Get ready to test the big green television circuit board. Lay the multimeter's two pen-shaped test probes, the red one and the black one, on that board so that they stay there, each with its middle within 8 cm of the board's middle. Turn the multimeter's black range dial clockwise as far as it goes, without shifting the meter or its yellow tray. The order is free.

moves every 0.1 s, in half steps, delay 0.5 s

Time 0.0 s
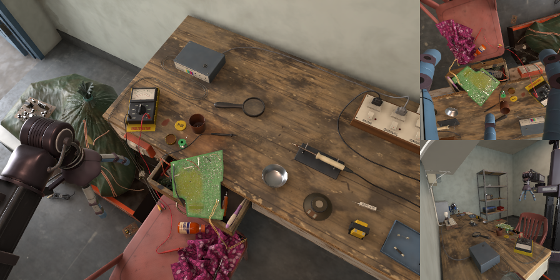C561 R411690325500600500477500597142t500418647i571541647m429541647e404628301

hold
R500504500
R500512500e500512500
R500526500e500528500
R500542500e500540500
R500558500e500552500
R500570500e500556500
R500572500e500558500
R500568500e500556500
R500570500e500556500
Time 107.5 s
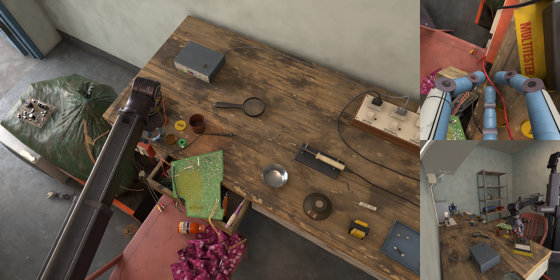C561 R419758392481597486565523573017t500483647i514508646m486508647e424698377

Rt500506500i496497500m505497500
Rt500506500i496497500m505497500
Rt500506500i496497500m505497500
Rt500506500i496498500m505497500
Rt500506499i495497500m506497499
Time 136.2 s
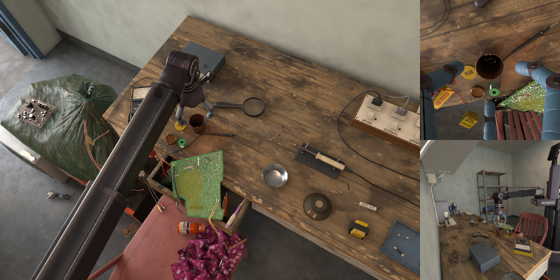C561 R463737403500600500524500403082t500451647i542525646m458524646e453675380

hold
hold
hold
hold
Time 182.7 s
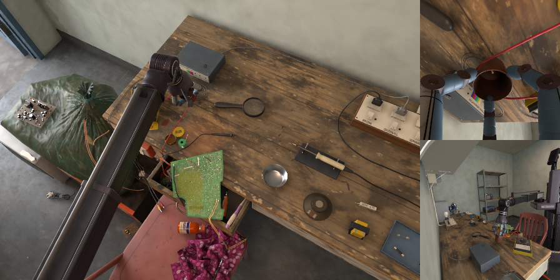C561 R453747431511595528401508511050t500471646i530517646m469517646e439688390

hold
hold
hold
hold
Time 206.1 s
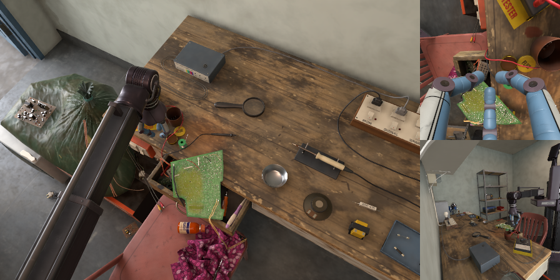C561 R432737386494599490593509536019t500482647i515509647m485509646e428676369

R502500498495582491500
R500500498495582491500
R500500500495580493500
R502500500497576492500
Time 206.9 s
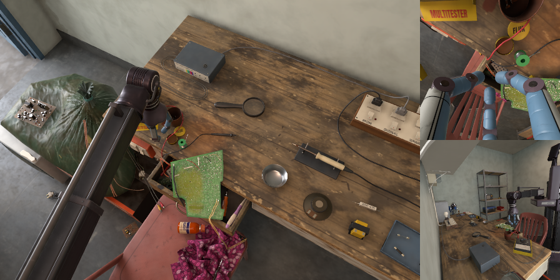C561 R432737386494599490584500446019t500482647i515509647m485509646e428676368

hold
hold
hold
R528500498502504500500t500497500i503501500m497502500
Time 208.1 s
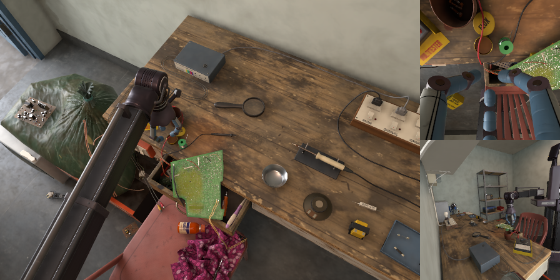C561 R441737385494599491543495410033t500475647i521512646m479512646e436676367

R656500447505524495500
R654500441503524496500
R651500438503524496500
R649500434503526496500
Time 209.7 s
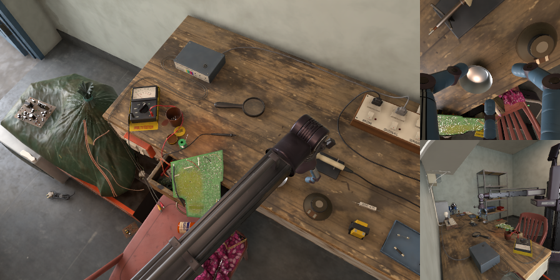C561 R543737346501600502485502401070t500457647i537522647m462522646e524676327

R596500402501518496500
R572500422501514496500
R549498443502510498500
R526498468502506498500
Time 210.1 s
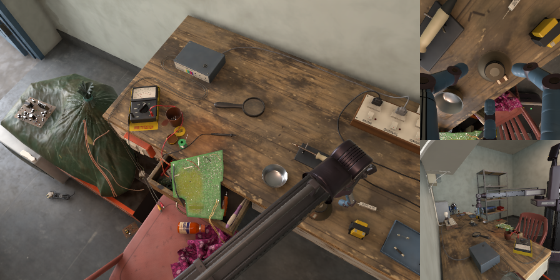C561 R565737328504600504471505404070t500457647i537522647m462522646e542676311

hold
hold
hold
hold
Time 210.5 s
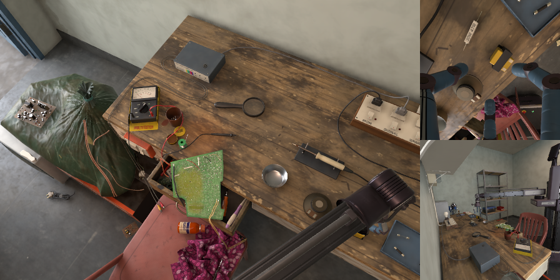C561 R582737311507600504461506408070t500457647i537522647m462522646e557676296

hold
R500504500
R500518500e500518502
R500536500e500536502
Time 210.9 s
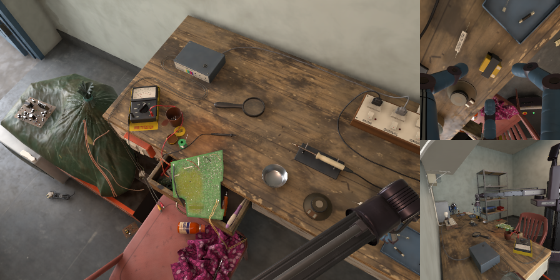C561 R585737307508600505458508409070t500457647i537522647m462522646e559676292

R500554500e500548502
R500566500e503556504
R500570500e503558504
R500570500e502556502
R500564500e500556502
R500548500e498548500
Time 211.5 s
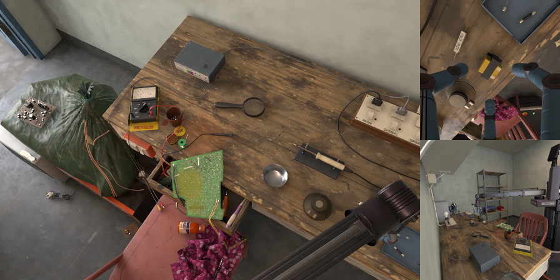C561 R585739307508600505458508409070t500457647i537522647m462522646e559678292

hold
hold
hold
hold
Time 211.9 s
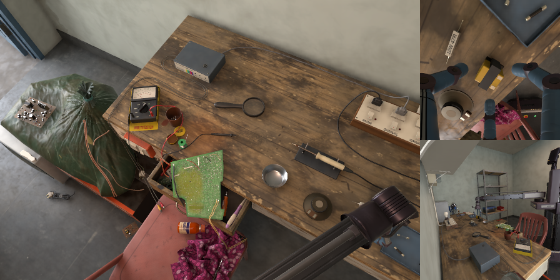C561 R585749307507600505458507409070t500457647i537522647m462522646e559688292

hold
R498500500t500502500i498499500m502499500
R494500501500502500500t500505500i496497500m504498500
Rt500505500
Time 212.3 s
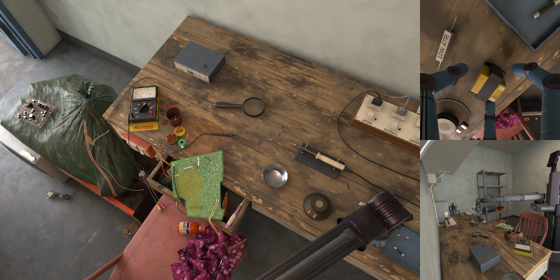C561 R585756308508600505458508409070t500457647i537522647m462522646e559694292

R494500501t500505500i496497500m504498500
Rt500505500i496498500m504498500
Rt500505500i496498500m504498500
Rt500505500i496498500m504498500
Rt500505500i499500500m504498500
Rt500505500m500499500
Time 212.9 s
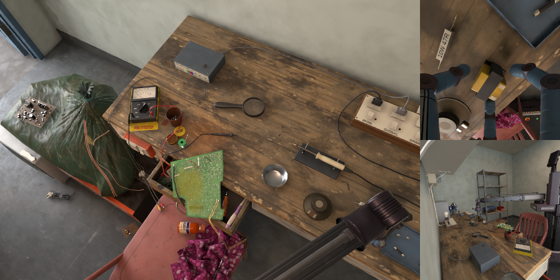C561 R585755308508600505458508410064t500461647i535520647m465520646e558694292

Rt500505500m499500500
Rt500505500
Rt500501500m501500500
Rt500506498i491495498m509495498
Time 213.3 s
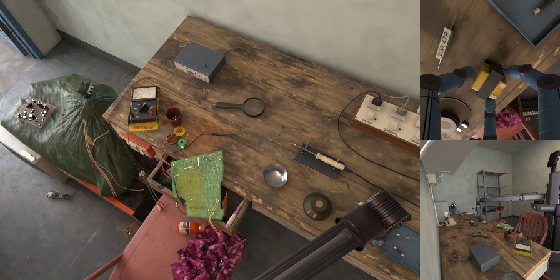C561 R584755308508600505457508410054t500467647i531518647m469518647e558694292

Rt500511495i483490494m517491494
Rt500515494i479488492m521489492
Rt500514494
hold
Ri480491492
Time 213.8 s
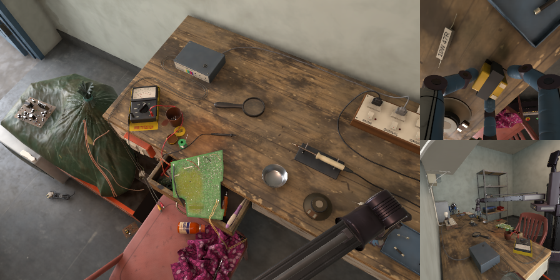C561 R584755308508600505458508410049t500473647i531518647m469517647e558694292

hold
Rt500511496
hold
hold
R498496500
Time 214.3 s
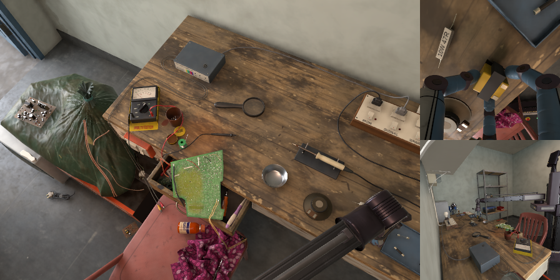C561 R584756308508600505458507410044t500476645i530516646m471515646e558694292

R498494500m520493492
R500490500
R500490500
R500488500i479492493
R500490498
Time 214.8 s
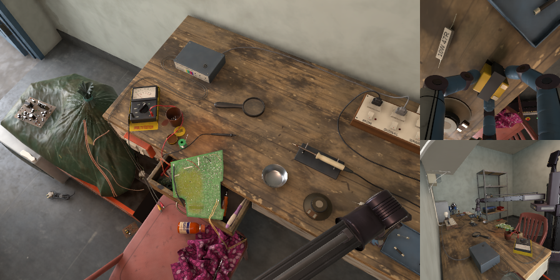C561 R584756308508600505458507410044t500476645i529516646m471515646e558694292

R500488498
hold
R500494500
Ri478492492m521493493
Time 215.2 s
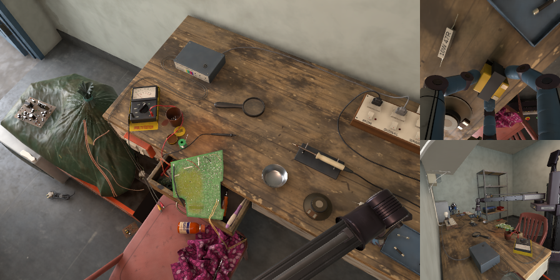C561 R584754308508600505458507410044t500476645i530516646m471516646e558693292

hold
hold
R500494500
R500482500e502484502
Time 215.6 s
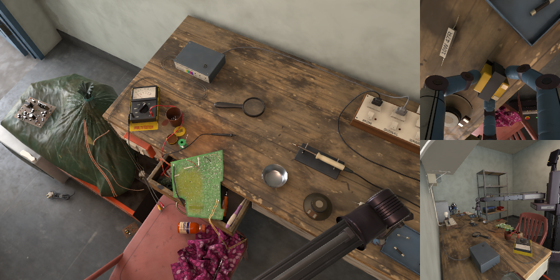C561 R584753308508600505458508410044t500476645i530516646m471516646e558691292

R500464500e502466502
R498446500e500452502
R498434500e500444500
R500432500t500509496i478492491m522493492e500442500
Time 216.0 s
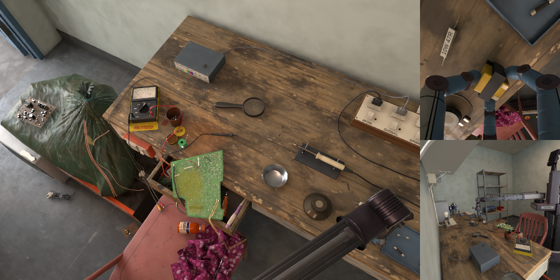C561 R584752308508600505458508410044t500477645i529516646m471516646e558691292

R500438500e502442502
R500450498498500502500e504452501
Re502472502
hold
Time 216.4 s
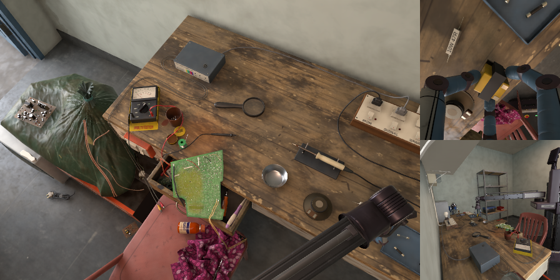C561 R584747308508600505458508410044t500477645i529517646m471516646e558686292

R500500500
hold
hold
R487500522500498500500
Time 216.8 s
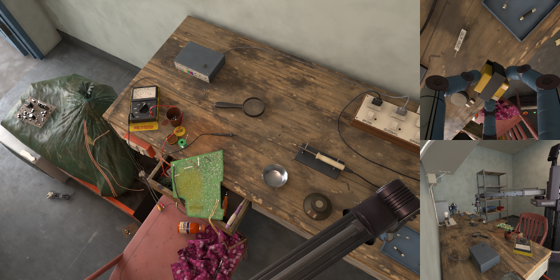C561 R584737308507600504457507410044t500477645i529517646m471516646e558677292

R470500548500494500500
R447500584500490500500t500508497i478493492m523494492
R431500604500486500500
R421500615500484500500
R413500619500482500500
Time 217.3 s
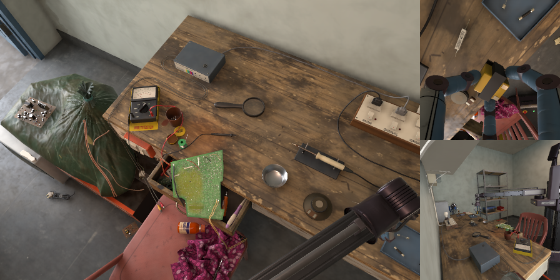C561 R584737308507600504457507410044t500477645i529517646m471516646e558675292

R409500619502482500500
R407500617502482500500
R404500614502484500500
R402498612500484500500
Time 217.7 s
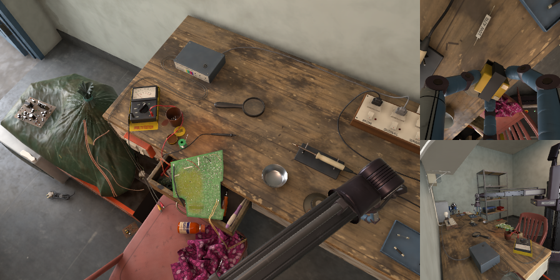C561 R575737322507600504463507407044t500477645i529517646m471517646e552675302

R397498608500484500500t500507497i478494492
R395498607500482500500
R393500603500482500500
R390500601500482500500i477494492
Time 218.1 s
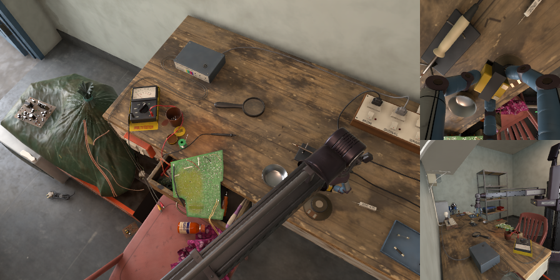C561 R560737342506600506473507404044t500477645i529517646m471517646e539675320

R388500598500484500500
R386498596500484502500
R383498592502484502500m522494492
R381498589502482500500t500506498
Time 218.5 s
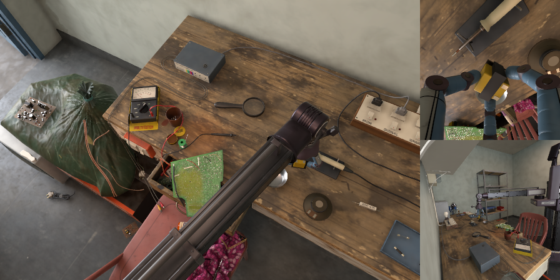C561 R543737360506600506483507402044t500477645i529517646m471517646e523675337

R378500585500482500500
R378500583500482500500
R376500581500484500500
R373500577500484500500
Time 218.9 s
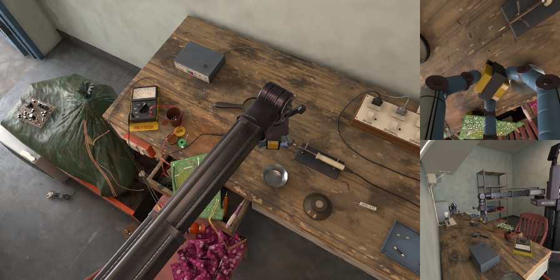C561 R523737377505600506492507401044t500477645i529517646m471517646e507675352

R371498574500484500500
R370498570500484502500
R377500563500484502500i477495492
R386500553500486502500m523494492
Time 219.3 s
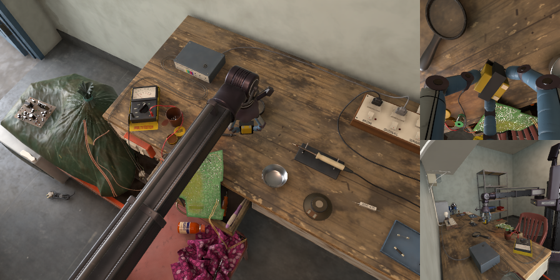C561 R503737392505600507503507400044t500477645i529517646m471517646e489675365

R411500540500488500500
R437498527502492500500m523495492
R468498514
R485498506t500505498
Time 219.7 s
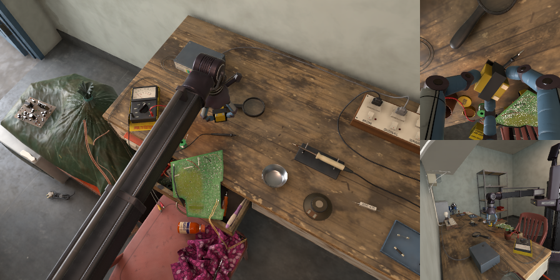C561 R481737404504600507512507401044t500477645i529517646m471517646e469675376

hold
hold
Rm523495491
hold
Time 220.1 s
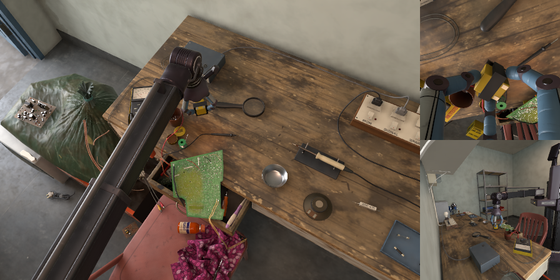C561 R466737411503600508519507402044t500477645i529517646m471517646e455675383

R500504498e500506502
R500516498e500518502
R500536498e500534502
R500554500i477495491e501548504
R500566500e501556506
R500568500e501558506
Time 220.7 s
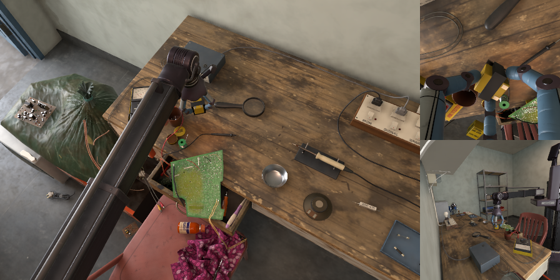C561 R465737412503600508519508402044t500477645i529517646m471517646e453675383

R500566500e501556504
R500558500e500556502
R500542500500500500500e500544500
hold
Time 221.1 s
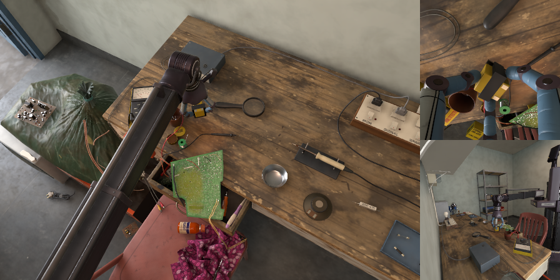C561 R465743412503600508519507402044t500477645i529517646m471517646e453680383

hold
hold
Rt501504498
hold
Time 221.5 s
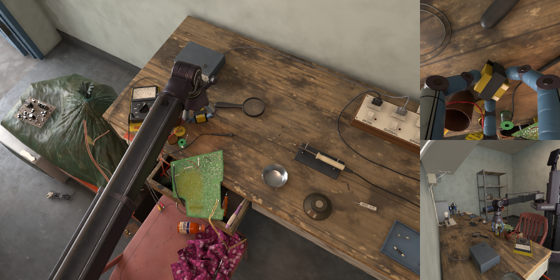C561 R465753412503600508519507402044t500477645i529517646m471517646e453690384

hold
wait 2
R500502498
R500504498
R502508498
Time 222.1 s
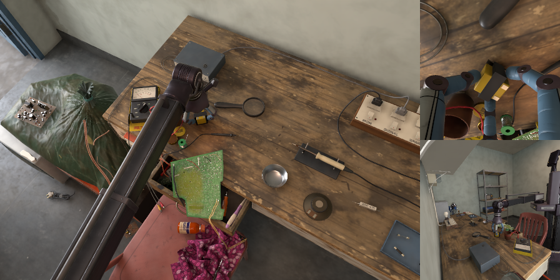C561 R465754412503600508519507402045t500476645i529517646m471517646e453693384

R502508500
R500510500t501504499
R500508500
R500496500e500498500
Re500496498
Rt501505498
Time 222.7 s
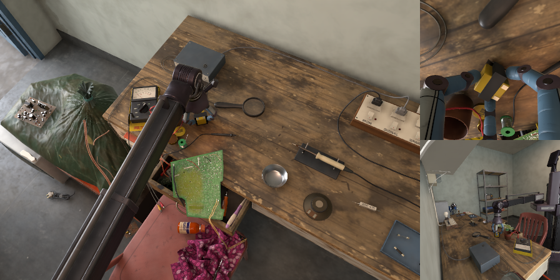C561 R465755411503600508519507402045t500476645i529517646m471517646e453694384

Rt501505498
R500498498t501505498
R500502500t500503499i484495495m515495495
Rt500501500i495499499m505499499
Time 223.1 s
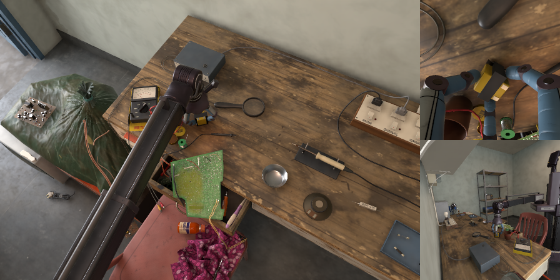C561 R465756412503600508519507402044t500476646i530517645m472516645e454695384

Rt500499500i501500500m500501500
Rt500499500i501501500m499501500
Rt500498500i501501500m499501500
Rt500497500i501501500m499501500
